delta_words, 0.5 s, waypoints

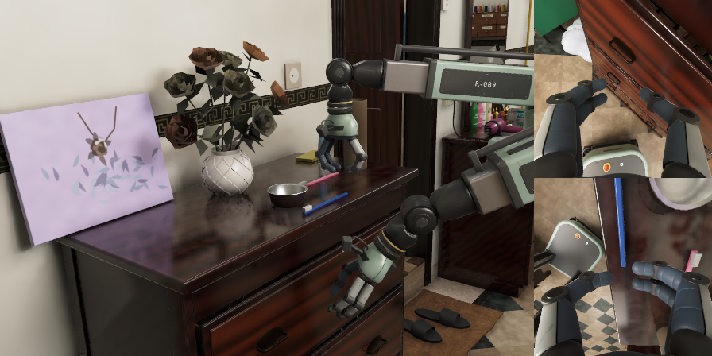R 167 353 1285, 1 100 -3, -75 3 66, 23, tips 0 -21 129, 12 19 130, -12 19 130. L 117 541 1003, -62 77 15, 3 -17 99, 45, tips 0 32 145, 12 -30 147, -12 -30 147. Camera 1360, -1 27 96, 100 5 0

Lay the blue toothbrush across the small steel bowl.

R down 7 near 1 ccw 1 open 1t500500501i500501501m500501501 L right 0 open 1t500500500i500500500m500500500
